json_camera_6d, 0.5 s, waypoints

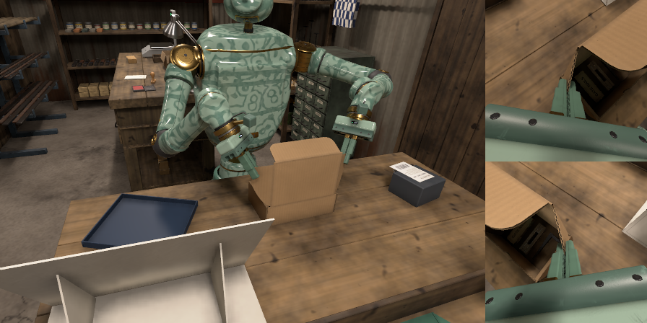R 32 31 808, 52 83 20, -39 44 -81, 2. L 297 -6 885, -32 95 -5, -85 -26 46, 2. Base. Camera 583, 2 -88 -48
{"right": {"position": [0.032, 0.031, 0.808], "rotation": [0.759, -0.351, -0.549, -0.386, 0.437, -0.812], "gripper": 0.002}, "left": {"position": [0.297, -0.006, 0.885], "rotation": [-0.425, -0.188, -0.885, -0.846, -0.264, 0.463], "gripper": 0.002}, "base": [0.000, 0.000, 0.000]}

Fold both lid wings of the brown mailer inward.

{"right": {"position": [0.049, 0.023, 0.827], "rotation": [0.461, -0.168, -0.871, -0.835, 0.251, -0.490], "gripper": 0.000}, "left": {"position": [0.271, -0.011, 0.890], "rotation": [0.035, -0.115, -0.993, -0.999, -0.001, -0.035], "gripper": 0.000}, "base": [0.000, 0.000, 0.000]}
